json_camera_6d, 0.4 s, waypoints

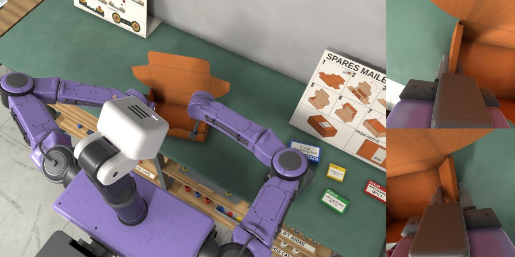R 47 -38 1279, 10 16 98, 97 20 -13, 38. L -171 -73 1321, 11 4 99, 97 20 -12, 13. Base. Camera 1131, -3 -49 -87
{"right": {"position": [0.047, -0.038, 1.279], "rotation": [0.215, -0.967, 0.137, 0.971, 0.197, -0.132], "gripper": 0.038}, "left": {"position": [-0.171, -0.073, 1.321], "rotation": [0.206, -0.978, 0.018, 0.972, 0.202, -0.119], "gripper": 0.013}, "base": [0.000, 0.000, 0.000]}

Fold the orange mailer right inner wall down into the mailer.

{"right": {"position": [0.060, -0.036, 1.286], "rotation": [0.198, -0.980, 0.012, 0.964, 0.193, -0.184], "gripper": 0.000}, "left": {"position": [-0.172, -0.073, 1.326], "rotation": [0.216, -0.976, 0.002, 0.973, 0.215, -0.084], "gripper": 0.006}, "base": [0.000, 0.000, 0.000]}
